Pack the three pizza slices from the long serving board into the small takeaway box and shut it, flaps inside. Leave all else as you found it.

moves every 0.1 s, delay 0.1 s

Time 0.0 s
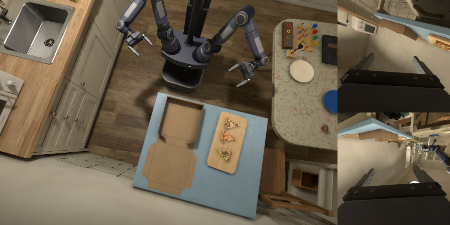C579 R462741399570509429571508570110e474710493 L609753354415507447552529420110e617709438

hold
R500498501 L500498501
R500493501e500493500 L500493501e500493500
R500486501e500486500 L500486500e500486499
R500481500e500481500 L500481500e500481499
R500476500e500480501 L500476501e500480502
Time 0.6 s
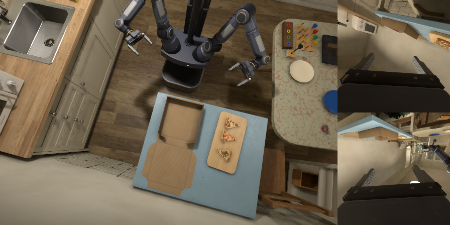C579 R462735399570509429571508570110e474705493 L609747354415507447552530420110e616704438

R500474501e501479501 L500474501e500479503
R500476501e501479501 L500477501e500479501
R500478500e500480501 L500479500e500480500
R500480500e500480500 L500480500e500480499
R500481501e500480500 L500480501e500480499
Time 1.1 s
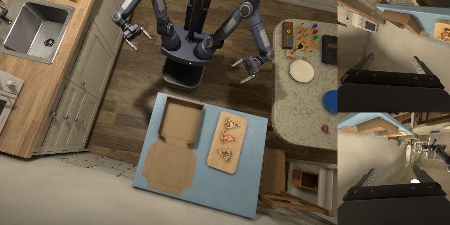C579 R462723399570509429571508570110e474694494 L609734354415507447552530420110e616692439

R500481501e500480500 L500480501e500480500
R500479501e500479500 L500479501e500479500
R500479501e500479500 L500479500e500479500
R500479500e500479500 L500479500e500480500
R500479500e500479500 L500479501e500480500
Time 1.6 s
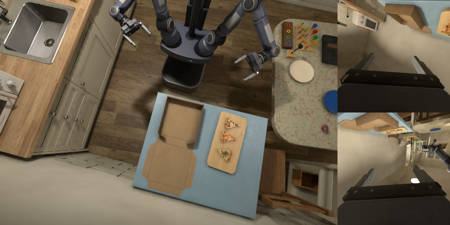C579 R462712399570509429571508570110e474683494 L609723354415507447552530420110e616681439

R500480501e500480500 L500480501e500480500
R500482501e500480499 L500482501e500480498
R500487501e499480498 L500486500e501481496
R500493500e499487498 L500492500e501488497
hold
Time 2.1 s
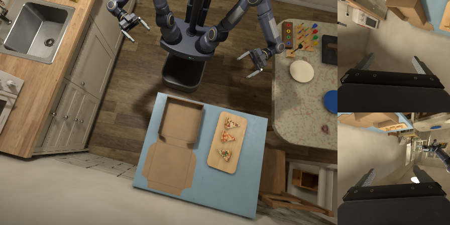C579 R462704399570509429571508570110e474673493 L609715354415507447552529420110e617671438

hold
L500499501
hold
hold
R500499501 B503501500
B512504501
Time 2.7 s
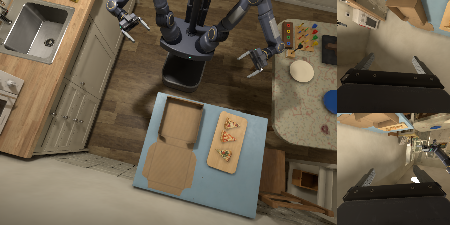C579 R462704399570509429571508570110e474673493 L609715354415507447552529420110e617672437

B523509503
B533514505
B544517506
B551519506
B556522507
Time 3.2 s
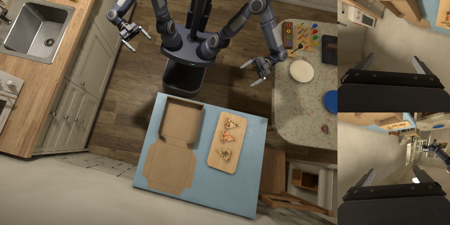C579 R465704377571509430569508572110e475673470 L613715334416507446554529421110e619672417

B559524508
B560524508
B558523507
B553520506
B548518506
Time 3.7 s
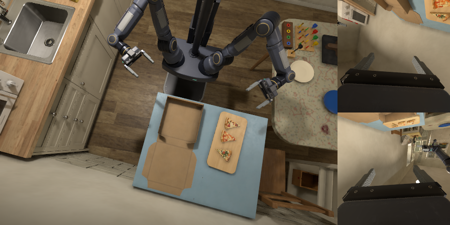C579 R470704340573509432567507574110e478673435 L619715302418507444556530422110e623672386

B540516505
B531512504
B520508503
hold
hold
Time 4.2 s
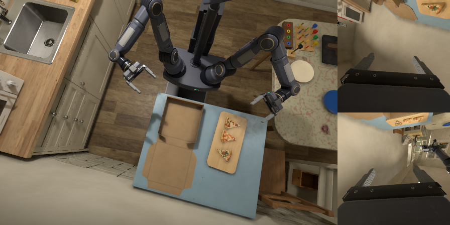C579 R473704324574509433566507574110e479673419 L623715288418507443557530423110e625671372

hold
hold
hold
hold
hold
